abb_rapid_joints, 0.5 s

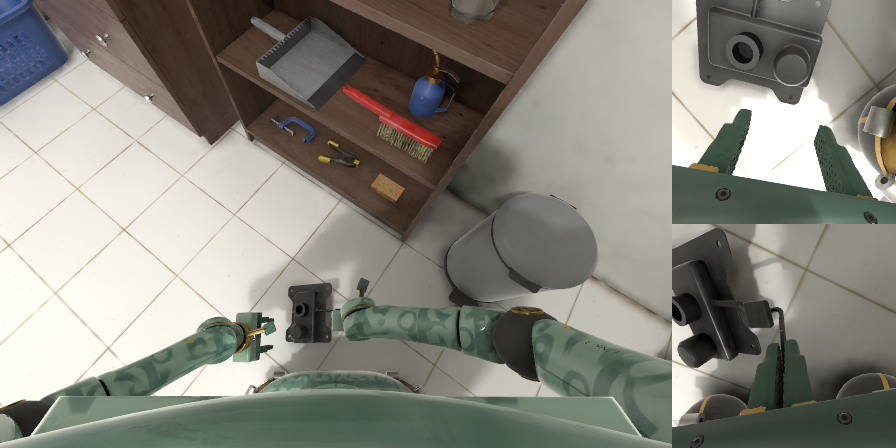R joints 46 11 -94 66 36 -61 -81, 323 -40 199, 1 5 -100, 1 -100 -5, 4. L joints 21 31 -57 72 40 -31 -45, 292 188 181, 6 -31 -95, -100 -3 -5, 59. Torso joints 20. Base. Head 0 69. Camera 296 0 1013, 36 0 -93, 0 -100 0
T_ROB_R: MoveAbsJ [46.3,10.7,-93.8,65.8,35.6,-61.3,-81.3], vmax, fine, tool0;
T_ROB_R: g_MoveTo 4.2;
T_ROB_L: MoveAbsJ [21.0,31.1,-56.8,72.1,40.2,-31.0,-45.3], vmax, fine, tool0;
T_ROB_L: g_MoveTo 58.5;
Set_torso [19.9];
Set_base [0.0,0.0,0.0];
Set_head [0.1,68.7];

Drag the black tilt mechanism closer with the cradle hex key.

T_ROB_R: MoveAbsJ [46.6,10.6,-92.5,72.6,37.2,-68.8,-77.9], vmax, fine, tool0;
T_ROB_R: g_MoveTo 0.2;
T_ROB_L: MoveAbsJ [22.5,27.7,-58.3,67.2,40.8,-27.9,-47.3], vmax, fine, tool0;
Set_base [0.0,-0.1,0.0];
